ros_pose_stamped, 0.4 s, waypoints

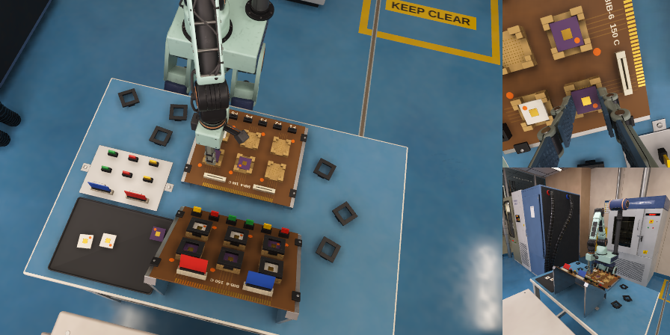R 389 112 910, 1 0 -100, 100 -1 1, 34. Base. Camera 853 250 1918, -40 -2 -91, -22 97 7
pose: {position: {x: 0.3891, y: 0.1121, z: 0.9096}, orientation: {x: 0.710, y: 0.704, z: 0.002, w: 0.003}}
gripper: {position: 0.0338}
base: {forward: 0.0000, left: 0.0000, turn_left: 0.000}

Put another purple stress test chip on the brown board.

pose: {position: {x: 0.3890, y: 0.1121, z: 0.9094}, orientation: {x: 0.710, y: 0.704, z: 0.003, w: 0.003}}
gripper: {position: 0.0490}
base: {forward: -0.0002, left: 0.0003, turn_left: 0.000}
